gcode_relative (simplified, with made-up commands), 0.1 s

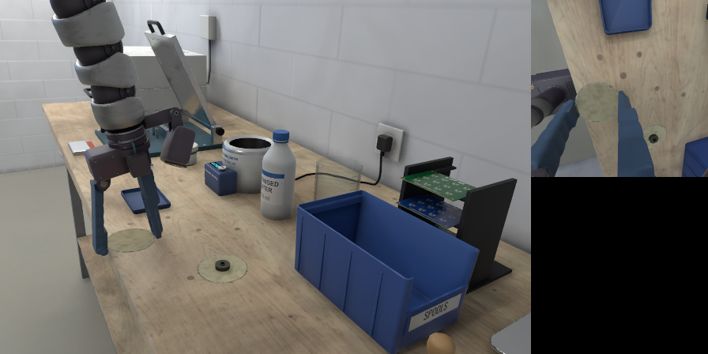R 510 168 23, 17 0 -98, 98 2 17, 85. Camera 321 -526 416, 50 79 -37, 85 -52 4

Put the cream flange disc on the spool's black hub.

G91 G1 X7.2 Y-2.5 Z10.8 A0.2 B0.2 C3.0 S82.8
